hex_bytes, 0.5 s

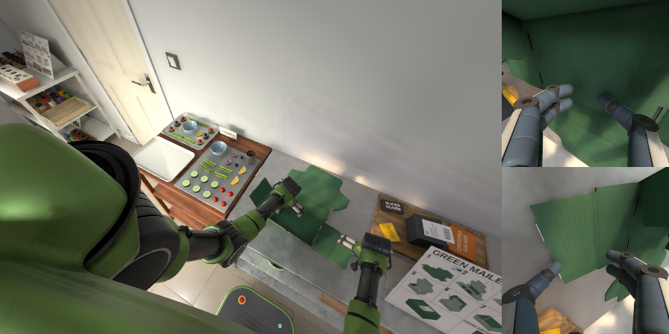R 419 918 255, -18 87 45, -71 -44 56, 64, tips 0 -43 146, 12 38 146, -12 38 146. L 217 923 426, 48 86 -16, -65 47 60, 35, tips 0 26 145, 12 -26 147, -12 -26 147. Base. Head 29 53. Camera 1814, 0 80 60, 100 0 0

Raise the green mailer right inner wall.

7BA8B26E68008008009EB80081D7FC8008008008008008007FA805804800800800812800800800800800800800800800800800800800800
